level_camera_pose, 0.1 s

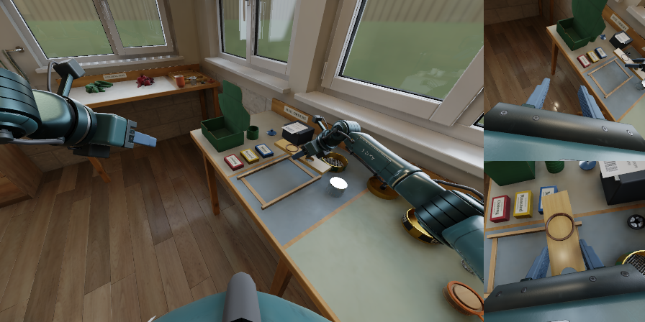R 238 430 576, -36 79 50, 81 -1 59, 55. L -230 209 330, 13 67 73, 98 0 -18, 56. Base. Head 0 39. Camera 1317, 0 63 78, 100 0 0
R560608394464579550581499559055 L442552332513567573598500482056 B500500500 E500500

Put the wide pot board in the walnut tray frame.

R556602389457579544571500570045
